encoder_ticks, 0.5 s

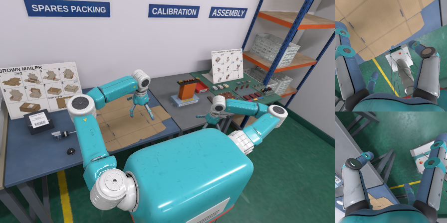R joints 20 94 -14 138 -96 88 126, 323 -400 881, 14 -10 -99, -29 95 -14, 98, tips 0 -55 123, 96 0 109, 0 56 123, -96 0 109. L joints 104 30 -69 83 -83 90 8, 476 -2 1005, 13 -9 -99, 35 -93 13, 98, tips 0 55 124, 96 0 108, 0 -56 123, -96 0 108. Torso joints 359. Base. Camera -255 329 1663, 64 -45 -63, -48 -87 14
2276,3114,1884,3615,956,3044,3479,98,0,-55,123,96,0,109,0,56,123,-96,0,109,3233,2384,1258,2998,1102,3076,2134,98,0,55,124,96,0,108,0,-56,123,-96,0,108,359,0,0,2048

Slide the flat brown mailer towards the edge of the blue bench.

2562,2858,1670,3513,738,3189,3311,92,0,-53,123,96,0,108,0,53,123,-96,0,108,3154,2508,1229,3043,987,2970,2309,92,0,53,123,96,0,109,0,-53,123,-96,0,109,360,0,0,2048
